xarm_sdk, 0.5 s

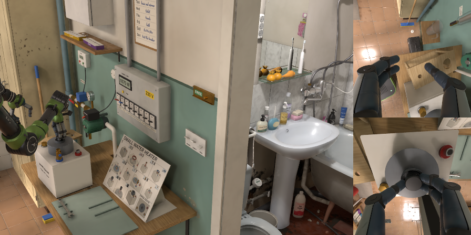R 550 97 285, 0 -3 -100, -12 -99 3, 27, tips 0 -21 144, 12 23 146, -12 23 146. L 536 443 297, 31 15 -94, 88 -43 22, 52, tips 0 35 146, 12 -34 147, -12 -34 146. Base. Camera -408 -1610 1207, 68 62 -40, 67 -74 1
right.set_servo_cartesian([550.4, 96.8, 285.5, 178.4, -0.1, -7.0])
right.set_gripper_position(180)
right.move_thumb(0.0, -20.7, 144.2)
right.move_index(11.5, 23.3, 146.0)
right.move_middle(-11.5, 22.8, 146.4)
left.set_servo_cartesian([535.7, 442.6, 297.0, 166.8, -15.2, 67.4])
left.set_gripper_position(350)
left.move_thumb(0.0, 35.0, 145.8)
left.move_index(11.5, -34.0, 146.6)
left.move_middle(-11.5, -33.9, 146.5)
base.move(0.0, 0.0, 0.0)

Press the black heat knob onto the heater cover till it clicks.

right.set_servo_cartesian([550.1, 96.5, 284.7, 178.5, -0.2, -7.0])
right.set_gripper_position(320)
right.move_thumb(0.0, -32.6, 145.5)
right.move_index(11.5, 31.7, 146.4)
right.move_middle(-11.5, 32.1, 146.7)
left.set_servo_cartesian([535.6, 442.5, 296.8, 166.9, -15.3, 67.4])
left.set_gripper_position(353)
left.move_index(11.5, -33.9, 146.8)
left.move_middle(-11.5, -34.0, 146.4)
base.move(-0.2, 0.0, 0.0)
